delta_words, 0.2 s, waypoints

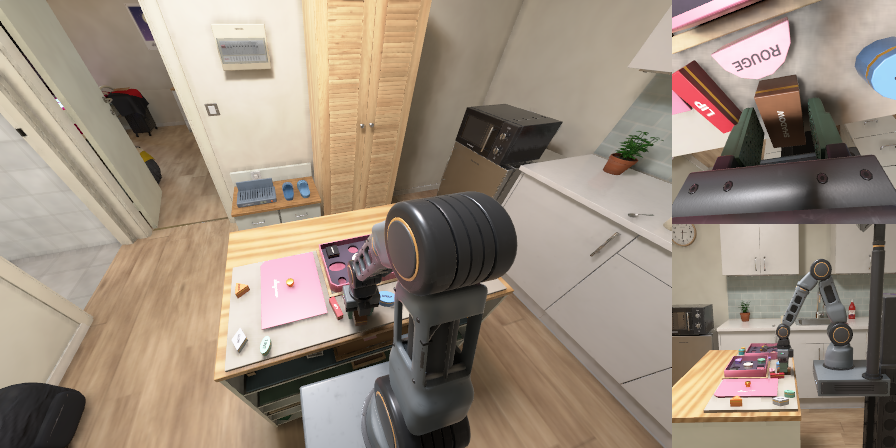R 70 647 337, 0 100 -1, 98 0 17, 48. Base. Camera 1581, 0 66 75, 100 0 0

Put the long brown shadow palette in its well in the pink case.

R right 0 ccw 1 close 23 B500500500
